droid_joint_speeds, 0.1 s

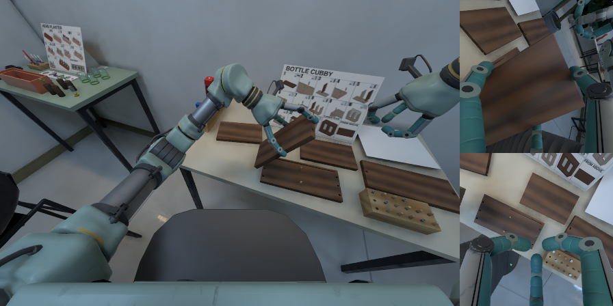R joints 90 73 -56 111 -136 134 -81, 442 -416 279, 30 6 -95, -33 -93 -16, 20, tips 0 -18 132, 16 9 133, -15 9 133. L joints 66 -2 -44 83 -120 98 -67, 462 -198 236, -25 -81 -53, -17 -50 85, 130, tips 0 63 151, 67 -38 147, -68 -38 147. Torso joints 255. Base. Head 0 49. Camera 104 -3 548, 66 0 -76, 0 -100 0

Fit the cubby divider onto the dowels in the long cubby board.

[0.01, 0.00, 0.00, 0.00, 0.00, 0.01, -0.01, 0.86, 0.000, 0.000, 0.000, 0.000, 0.000, 0.000, 0.000, 0.000, 0.000, -0.36, -0.31, 0.27, -0.05, 0.06, -0.31, -0.10, 0.19, 0.000, 0.000, 0.000, 0.000, 0.000, 0.000, 0.000, 0.000, 0.000, -0.003, 0.000, 0.000, 0.00, 0.00, 0.00]
